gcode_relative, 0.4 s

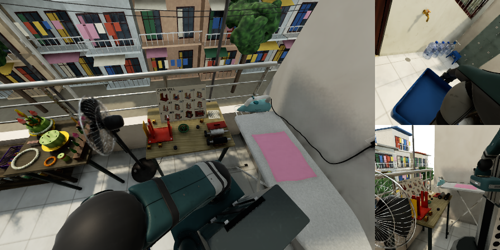R 12 390 134, -6 1 -100, 1 100 1, 96, tips 15 -17 120, 21 114 119, 4 114 120. Base. Head -30 53. Camera 4 137 905, 52 -30 -80, -49 -87 0

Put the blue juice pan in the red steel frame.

G91 G1 X0.6 Y-0.5 Z-0.4
M100 (base) 0.0 0.0 -6.7
